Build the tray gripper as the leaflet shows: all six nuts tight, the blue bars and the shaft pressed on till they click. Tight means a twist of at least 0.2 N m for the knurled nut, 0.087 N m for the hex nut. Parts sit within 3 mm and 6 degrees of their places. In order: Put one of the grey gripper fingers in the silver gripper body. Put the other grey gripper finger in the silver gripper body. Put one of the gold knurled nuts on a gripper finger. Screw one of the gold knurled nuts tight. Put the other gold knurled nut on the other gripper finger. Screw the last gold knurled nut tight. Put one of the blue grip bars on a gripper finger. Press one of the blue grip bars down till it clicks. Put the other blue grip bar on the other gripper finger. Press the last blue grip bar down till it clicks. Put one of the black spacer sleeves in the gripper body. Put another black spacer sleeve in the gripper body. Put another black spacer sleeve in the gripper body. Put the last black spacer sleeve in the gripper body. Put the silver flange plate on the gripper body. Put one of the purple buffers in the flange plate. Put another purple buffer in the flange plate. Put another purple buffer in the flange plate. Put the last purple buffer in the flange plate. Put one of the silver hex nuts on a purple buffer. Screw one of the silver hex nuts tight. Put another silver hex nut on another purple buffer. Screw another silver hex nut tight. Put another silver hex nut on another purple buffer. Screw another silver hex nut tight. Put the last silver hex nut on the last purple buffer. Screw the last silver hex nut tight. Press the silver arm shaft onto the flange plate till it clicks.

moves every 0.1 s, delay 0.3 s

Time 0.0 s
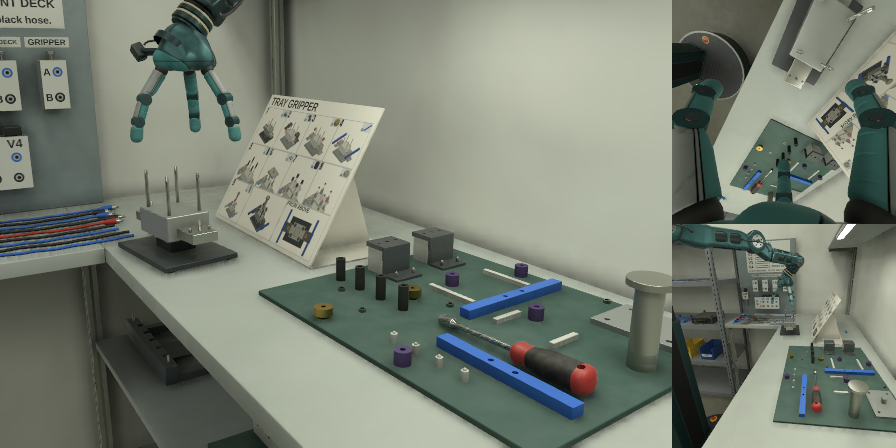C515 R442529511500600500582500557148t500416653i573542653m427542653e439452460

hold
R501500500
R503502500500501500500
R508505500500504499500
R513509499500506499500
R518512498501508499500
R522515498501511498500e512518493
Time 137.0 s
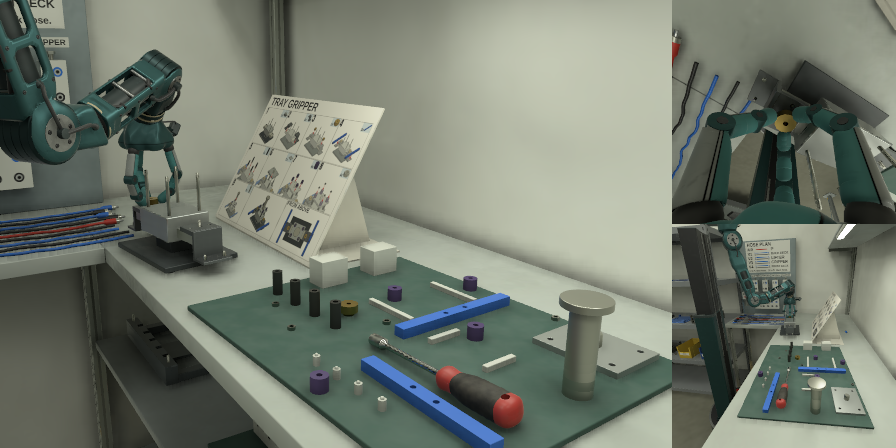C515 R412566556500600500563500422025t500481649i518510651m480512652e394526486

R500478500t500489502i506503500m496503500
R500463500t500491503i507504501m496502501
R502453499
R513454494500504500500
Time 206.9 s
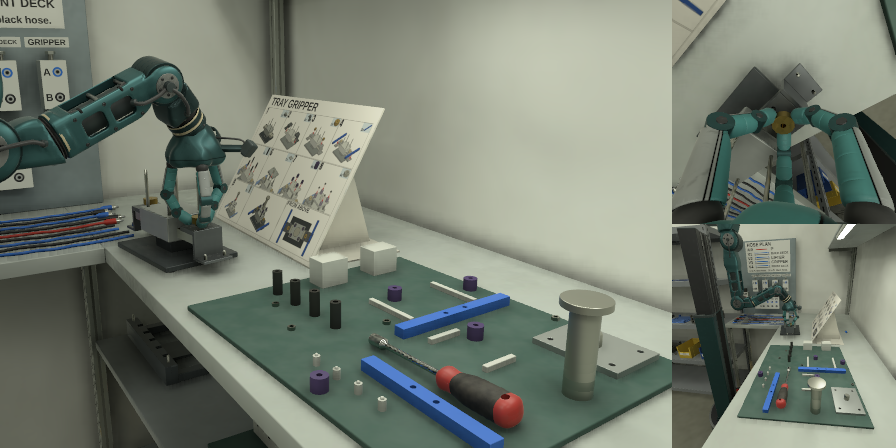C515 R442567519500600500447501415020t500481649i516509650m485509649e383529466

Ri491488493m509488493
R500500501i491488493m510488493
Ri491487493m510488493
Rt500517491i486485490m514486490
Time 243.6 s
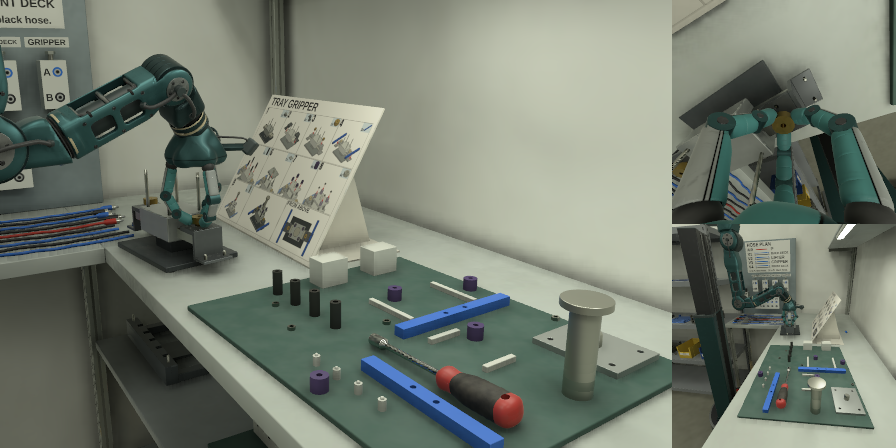C515 R443567519500600500458500409019t500482649i515509649m485509648e384529467

Ri474479479m526480479
Ri474479478m526480478
Rt500523486i476480481m524481482
Rt500519489i482483486m518484486
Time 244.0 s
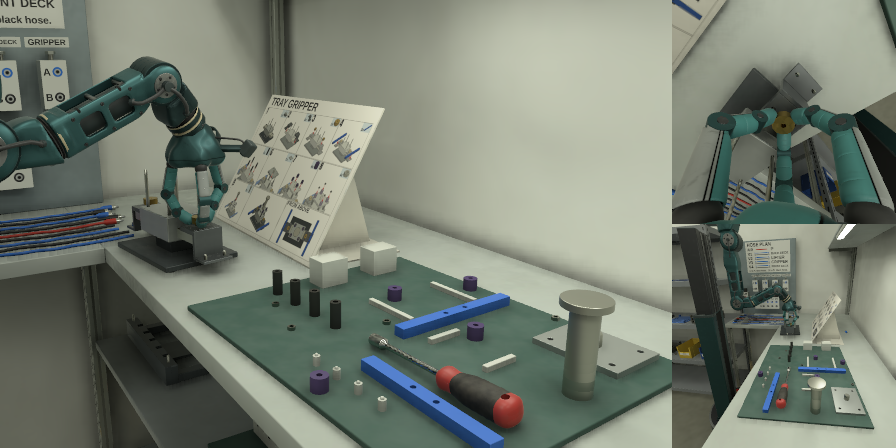C515 R442567519501600501440501420019t500482649i515509649m485509648e382529466

Rt500516492i486485490m514486490
Rt500514493i488486492m512487492
R501500501500496500500t500513494i490487493m510488493
R501500501500484500500t500512494i491488493m509489494
R501500501500470500500t500511495i492488494m508490495
R501501501500462500500t500510495i494489495m506490495
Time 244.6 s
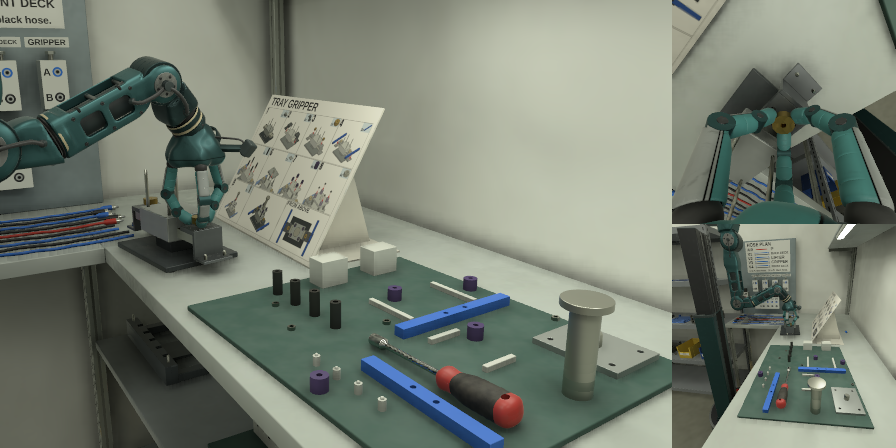C515 R442567519501600501440501420020t500481649i516509650m485509649e382529466

R501500501500462500500i494490496m506491496
R500500501500475500500i495490496m505491496
Ri495490496m505491496
Ri495490496m505491496
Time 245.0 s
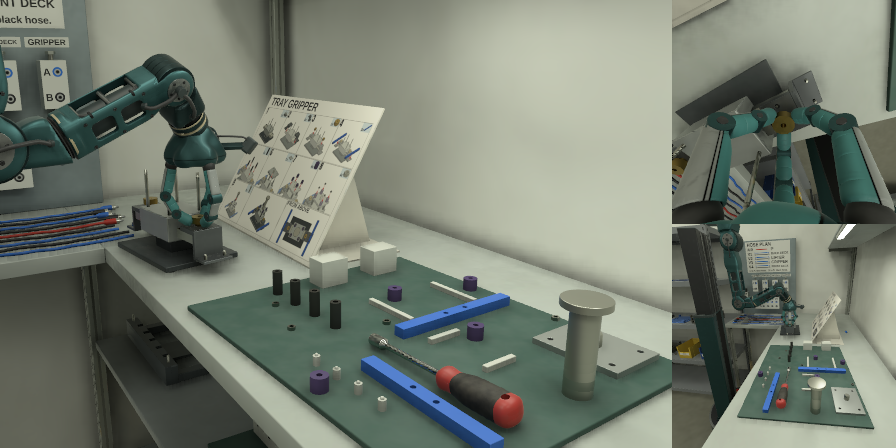C515 R443567519501600501477501403021t500481650i516509650m484509649e384529467

Ri495490496m505491496
Rt500513493i490487493m510489493
Rt500522487i478481483m521483484
Rt500527482i473479477m527480478
Ri473479477m527480478
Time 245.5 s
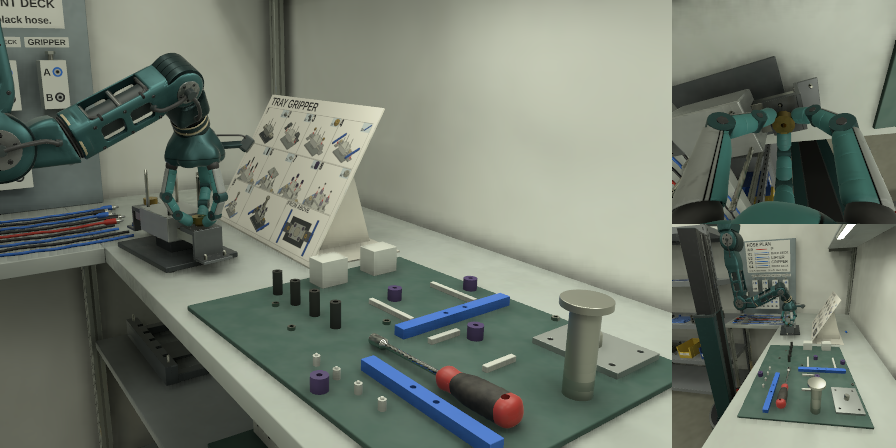C515 R443567519501600501491501400021t500481650i516509650m484509649e387529469

R500500501i474479478m526480479
Ri474479478m526480479
R500500501500500500500i474479478m526480479
Ri474479478m526480479
Ri474479478m526480479
Ri474479478m526480479
R500500501500501500500i474479478m526480479
R500500501500505500500i474479478m526480479
R500500501500509500500i474479478m526480479
R500500501500512500500i474479478m526480479
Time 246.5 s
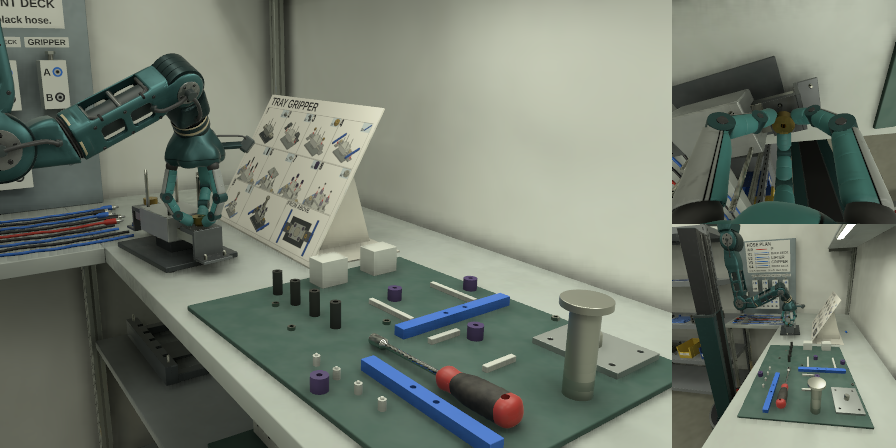C515 R443567519501600500491500400019t500482649i515509649m485509648e387529469

R500500501500513500500i474479478m526480479
R500500501500513500500t500526483i474479478m526480479
R500500501500513500500i474479478m526480479
R500500501500513500500t500524485i476480481m524481481
